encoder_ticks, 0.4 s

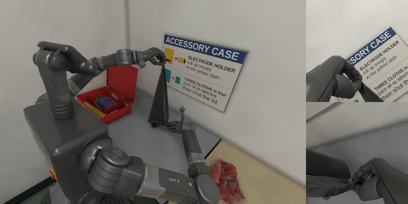R joints 57 45 -61 98 77 -46 78, 531 -78 910, -14 86 -49, 90 -9 -42, 0, tips 16 45 121, 21 57 125, 4 55 124, -13 53 122, -28 55 110. L joints 105 27 -67 111 32 -80 66, 542 11 1291, 72 -17 -67, -65 16 -74, 0, tips 15 -46 121, 21 -56 125, 4 -56 124, -13 -53 122, -27 -55 109. Torso joints 275. Base. Camera -92 -469 1559, 64 54 -55, 67 -74 5
2700,2563,1358,3159,2930,1523,2938,0,16,45,121,21,57,125,4,55,124,-13,53,122,-28,55,110,3247,2353,1287,3306,2409,1140,2804,0,15,-46,121,21,-56,125,4,-56,124,-13,-53,122,-27,-55,109,275,0,0,2048

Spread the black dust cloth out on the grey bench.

2730,2579,1366,3168,2913,1505,2909,0,17,56,117,20,48,121,4,53,123,-13,53,122,-28,54,110,3229,2375,1287,3304,2422,1145,2796,0,17,-56,117,20,-49,121,4,-54,123,-13,-53,122,-27,-55,109,275,0,0,2048
